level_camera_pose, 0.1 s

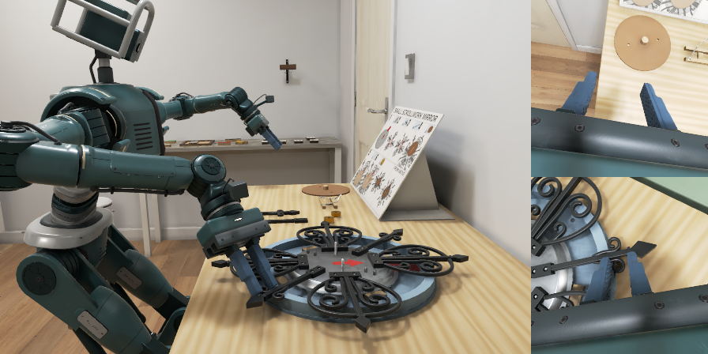R -15 309 652, 46 75 -48, -72 -1 -70, 22. L 34 202 1496, 64 77 -6, -10 0 -100, 59. Base. Camera 1148, -1 20 98, 100 3 0
R496577413546575452428499430022 L509551624564577494490500400059 B500500500

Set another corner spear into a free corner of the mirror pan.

R497576414546575453429500430031
